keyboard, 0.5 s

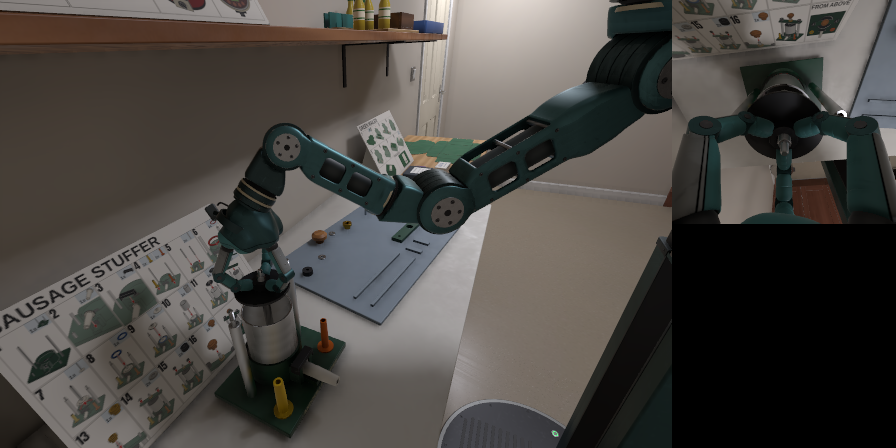R -144 353 444, 0 100 0, 90 0 45, 27, tips 0 -22 135, 18 11 136, -19 11 135. Base. Camera 1414, -2 47 88, 100 5 0

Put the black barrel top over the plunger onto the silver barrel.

> f34 x15 middle -1 0 0
